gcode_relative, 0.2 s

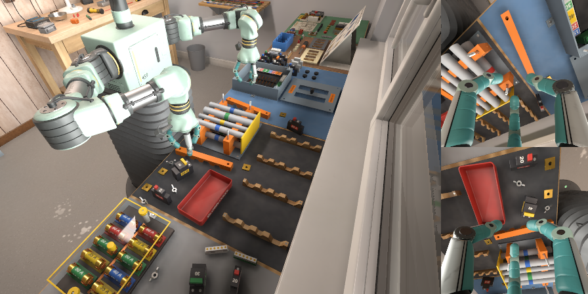R 421 -227 936, 0 -1 -100, -75 66 0, 50, tips 0 -33 147, 28 16 147, -29 17 147. L 432 246 948, 0 0 -100, 9 100 0, 47, tips 0 31 147, 27 -16 147, -27 -16 147. Base. Camera 812 -667 1492, -36 61 -70, 88 48 -4

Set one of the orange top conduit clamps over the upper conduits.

T1 G91 G1 X-8.4 Y32.3 Z-21.9 A0.0 B0.1 C-11.8 S50.1
T2 G91 G1 X6.9 Y39.1 Z25.2 A-0.1 B0.0 C-1.9 S46.5
